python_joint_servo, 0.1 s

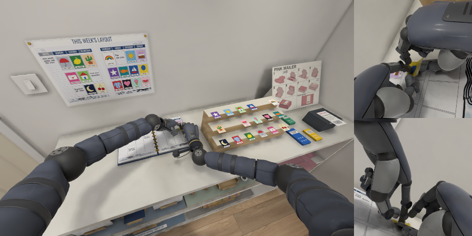R joints 42 34 -78 87 -49 -52 115, 660 -132 34, 76 11 -64, 65 -4 76, 7, tips 15 32 123, 15 63 125, 7 44 67, -10 42 60, -21 39 54. L joints 67 9 -86 60 59 -38 16, 648 -68 10, 6 -7 -100, -74 67 -9, 0, tips 33 -78 95, 30 -117 118, 6 -41 64, -10 -37 59, -22 -38 54. Torso joints 667. Base. Head -9 42. Camera 130 -13 606, 73 -11 -67, -15 -99 0
right.servo_j([0.735, 0.594, -1.354, 1.520, -0.848, -0.905, 2.012])
right.gripper.move(0.007)
right.move_thumb(0.015, 0.032, 0.123)
right.move_index(0.015, 0.063, 0.125)
right.move_middle(0.007, 0.044, 0.067)
right.move_ring(-0.010, 0.042, 0.060)
right.move_little(-0.021, 0.039, 0.054)
left.servo_j([1.164, 0.153, -1.497, 1.052, 1.036, -0.667, 0.280])
left.gripper.move(0.000)
left.move_thumb(0.033, -0.078, 0.095)
left.move_index(0.030, -0.117, 0.118)
left.move_middle(0.006, -0.041, 0.064)
left.move_ring(-0.010, -0.037, 0.059)
left.move_little(-0.022, -0.038, 0.054)
torso.move(0.667)
base.move(0.000, 0.000, 0.000)
head.move(-0.155, 0.735)

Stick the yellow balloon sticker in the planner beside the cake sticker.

right.servo_j([0.735, 0.593, -1.355, 1.519, -0.843, -0.903, 2.009])
right.gripper.move(0.015)
right.move_thumb(0.016, 0.025, 0.123)
right.move_index(0.015, 0.064, 0.125)
right.move_middle(0.006, 0.045, 0.071)
right.move_ring(-0.010, 0.041, 0.064)
right.move_little(-0.021, 0.039, 0.056)
left.servo_j([1.164, 0.132, -1.509, 1.007, 1.059, -0.702, 0.259])
left.move_thumb(0.032, -0.078, 0.095)
left.move_index(0.025, -0.093, 0.126)
left.move_little(-0.022, -0.038, 0.055)
